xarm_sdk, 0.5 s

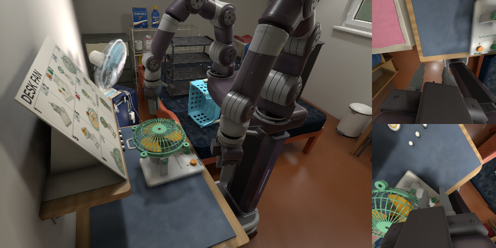R 406 -152 238, -2 1 -100, -56 -83 0, 28. L 319 311 283, -1 0 -100, -31 -95 1, 45. Base. Camera 605 650 754, -34 -74 -58, -93 37 6
right.set_servo_cartesian([406.3, -152.2, 238.4, 180.0, 1.1, -34.0])
right.set_gripper_position(250)
left.set_servo_cartesian([319.2, 310.7, 283.4, 179.7, 0.3, -18.0])
left.set_gripper_position(405)
base.move(0.0, 0.0, 0.0)

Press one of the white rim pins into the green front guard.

right.set_servo_cartesian([514.2, -236.7, 169.3, 179.6, 0.2, -44.0])
right.set_gripper_position(263)
left.set_servo_cartesian([319.6, 310.5, 283.3, 179.7, 0.4, -18.0])
